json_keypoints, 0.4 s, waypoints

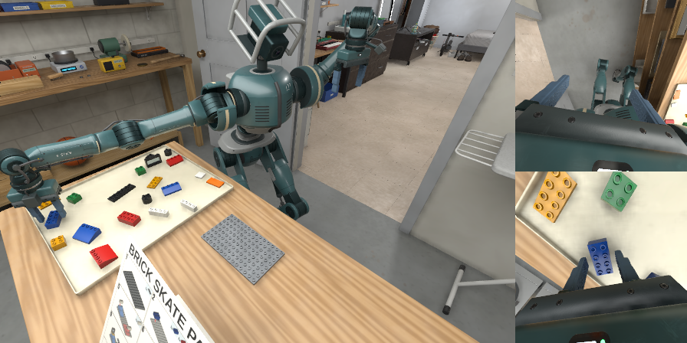R 90 -827 29, 0 1 -100, 19 98 1, 50. L 296 192 321, 0 0 -100, 0 -100 0, 110. Base. Camera 913 -559 626, -68 41 -60, 52 85 0
{"right": {"points": [89.9, -827.4, 149.5, 83.6, -861.0, 29.3, 96.8, -792.6, 29.7]}, "left": {"points": [295.7, 191.6, 440.8, 295.7, 126.6, 320.8, 295.6, 256.6, 320.8]}, "base": [0.0, 0.0, 0.000]}

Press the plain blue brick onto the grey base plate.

{"right": {"points": [89.9, -827.3, 144.6, 83.9, -861.0, 24.4, 97.0, -792.7, 24.7]}, "left": {"points": [295.7, 191.8, 440.8, 295.7, 126.8, 320.8, 295.6, 256.8, 320.8]}, "base": [0.0, 0.1, 0.000]}
